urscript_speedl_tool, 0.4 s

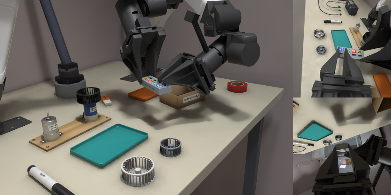R -9 212 688, 31 73 -61, 89 1 47, 34. L 32 195 630, -77 47 -44, -50 0 87, 17. Camera 325, -1 36 93, 100 4 0

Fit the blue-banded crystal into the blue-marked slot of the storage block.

speedl(in_tool([0.000, 0.000, 0.000, 0.00, 0.00, 0.00]), a=5) # right
rq_move(174) # right
speedl(in_tool([0.001, -0.002, -0.009, 0.02, 0.00, 0.05]), a=5) # left
rq_move(199) # left
